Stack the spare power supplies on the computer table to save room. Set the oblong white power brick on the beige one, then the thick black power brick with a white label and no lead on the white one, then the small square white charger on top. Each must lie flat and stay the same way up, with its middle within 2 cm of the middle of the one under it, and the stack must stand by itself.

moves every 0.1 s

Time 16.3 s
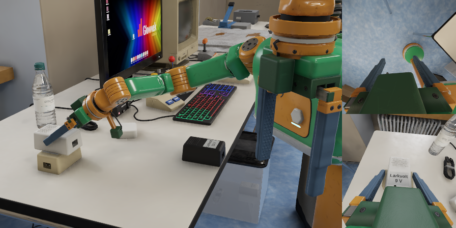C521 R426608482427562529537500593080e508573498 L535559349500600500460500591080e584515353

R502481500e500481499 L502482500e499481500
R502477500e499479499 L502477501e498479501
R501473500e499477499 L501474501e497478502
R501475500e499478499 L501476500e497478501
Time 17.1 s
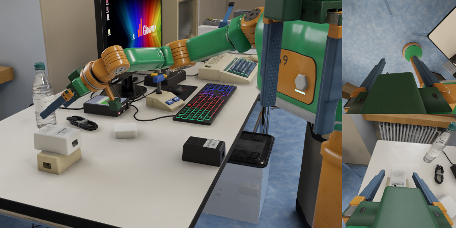C521 R426589482427562529537500593080e508556498 L535540349500600500460500591080e583498353

R501479501e500480499 L502480500e499480500
R501479501e500480499 L501479500e498479500
R502479500e500479499 L501479501e498478500
R502479500e500479499 L501480501e499479500
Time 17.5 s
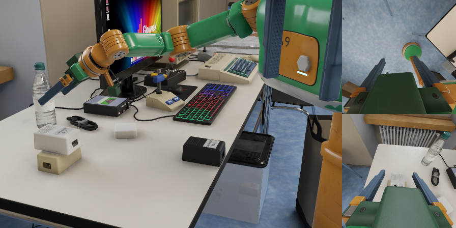C521 R426580482427562529537500593080e508547498 L535531350500600500460500591080e583489353

R501478500e499479499 L502479500e499479500
R501479500e499479498 L502479500e498479500
R501479500e500479498 L501479500e498479500
R501479500e500479499 L501480500e498479500
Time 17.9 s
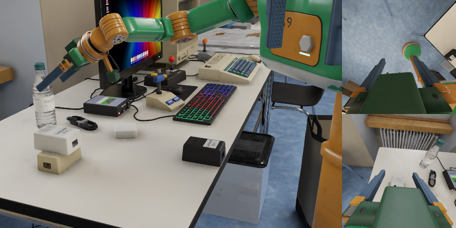C521 R426571482427562529537500593080e508538498 L535522350500600500460500591080e583480353

R501481500e500480499 L501482500e499480499
R502485500e500482498 L501486501e500482498
R502491500e500489499 L502492501e500489499
L502497500
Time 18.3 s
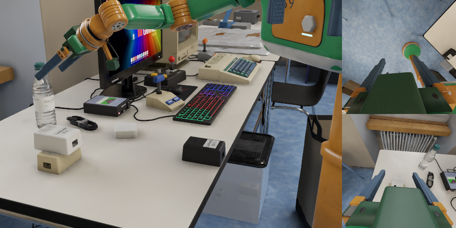C521 R426565482427562529537500593080e508531498 L535517350500600500459500591080e584473353

hold
hold
hold
hold
